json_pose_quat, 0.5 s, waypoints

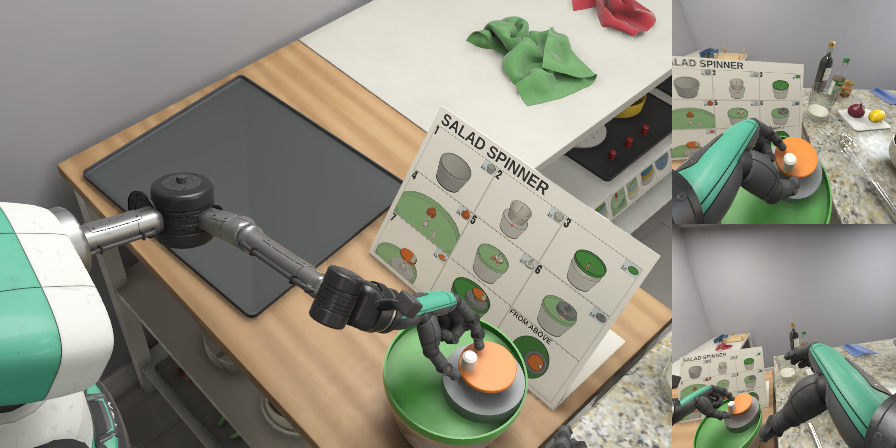R 481 -305 1242, 38 69 -62, 92 -20 34, 96, tips 15 -12 123, 21 106 124, 4 106 125, -13 107 122, -28 104 102. L 579 -97 1068, 30 -60 -74, -91 -42 -3, 28, tips 15 -17 124, 15 -76 125, 6 -44 74, -10 -40 66, -21 -39 59. Base. Camera 149 -546 2035, 30 58 -76, 90 -44 1
{"right": {"position": [0.481, -0.305, 1.242], "rotation": [0.133, -0.651, -0.620, -0.417], "gripper": 0.096, "thumb": [0.015, -0.012, 0.123], "index": [0.021, 0.106, 0.124], "middle": [0.004, 0.106, 0.125], "ring": [-0.013, 0.107, 0.122], "little": [-0.028, 0.104, 0.102]}, "left": {"position": [0.579, -0.097, 1.068], "rotation": [0.180, 0.784, -0.507, 0.309], "gripper": 0.028, "thumb": [0.015, -0.017, 0.124], "index": [0.015, -0.076, 0.125], "middle": [0.006, -0.044, 0.074], "ring": [-0.010, -0.040, 0.066], "little": [-0.021, -0.039, 0.059]}, "base": [0.000, 0.000, 0.000]}

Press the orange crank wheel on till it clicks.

{"left": {"position": [0.582, -0.118, 1.071], "rotation": [0.104, 0.827, -0.525, 0.173], "index": [0.016, -0.076, 0.125]}}
